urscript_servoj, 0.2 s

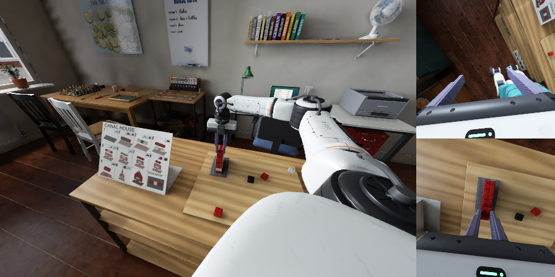R joints 96 75 -101 78 -87 85 65, 449 -539 155, 0 0 -100, -88 -47 0, 25. L joints -14 141 46 94 142 -103 38, 358 257 494, 0 0 -100, 0 -100 0, 128. Torso joints 388. Base. Head -49 33. Camera 128 -67 597, 55 -64 -55, -76 -65 0
servoj([1.6683, 1.3052, -1.7574, 1.3632, -1.5271, 1.4892, 1.1362]) # right
rq_move(206) # right
servoj([-0.2409, 2.4587, 0.8019, 1.6431, 2.4819, -1.7913, 0.6661]) # left
rq_move(0) # left
set_torso([0.388])
set_base([0.000, 0.000, 0.0000])
set_head([-0.8612, 0.5777])

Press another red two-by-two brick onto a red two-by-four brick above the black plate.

servoj([1.6502, 1.3012, -1.7623, 1.3559, -1.5252, 1.4674, 1.1315]) # right
rq_move(255) # right
servoj([-0.2447, 2.4634, 0.8027, 1.6390, 2.4828, -1.7907, 0.6656]) # left
set_base([0.000, 0.000, -0.0003])
set_head([-0.8589, 0.5772])
